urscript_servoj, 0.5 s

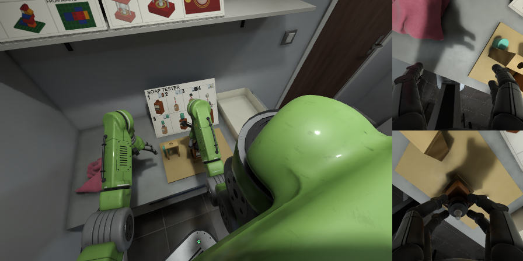R joints 26 1 20 96 105 164 148, 428 -369 938, -1 0 -100, 37 -93 0, 35, tips 18 -26 147, 18 25 147, -18 25 146, -18 -25 146. L joints -33 24 32 54 125 141 -111, 522 -93 987, 0 0 -100, 0 -100 0, 126, tips 18 74 147, 18 -74 147, -18 -74 147, -18 74 147. Torso joints 804. Base. Camera 90 -52 1644, 46 -41 -79, -66 -75 0
servoj([0.4537, 0.0251, 0.3541, 1.6800, 1.8362, 2.8632, 2.5789]) # right
rq_move(184) # right
set_thumb([0.018, -0.026, 0.147]) # right
set_index([0.018, 0.025, 0.147]) # right
set_middle([-0.018, 0.025, 0.146]) # right
set_ring([-0.018, -0.025, 0.146]) # right
servoj([-0.5829, 0.4140, 0.5597, 0.9380, 2.1832, 2.4647, -1.9457]) # left
rq_move(0) # left
set_thumb([0.018, 0.074, 0.147]) # left
set_index([0.018, -0.074, 0.147]) # left
set_middle([-0.018, -0.074, 0.147]) # left
set_ring([-0.018, 0.074, 0.147]) # left
set_torso([0.804])
set_base([0.000, 0.000, 0.0000])

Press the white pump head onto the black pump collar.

servoj([0.5124, -0.1928, 0.9511, 1.2988, 1.8468, 2.8600, 2.4465]) # right
rq_move(193) # right
set_thumb([0.018, -0.023, 0.147]) # right
set_index([0.018, 0.023, 0.147]) # right
set_middle([-0.018, 0.023, 0.147]) # right
set_ring([-0.018, -0.023, 0.147]) # right
servoj([-0.5835, 0.4224, 0.5383, 0.9488, 2.1854, 2.4614, -1.9427]) # left
set_torso([0.806])
set_base([0.000, 0.000, -0.0001])
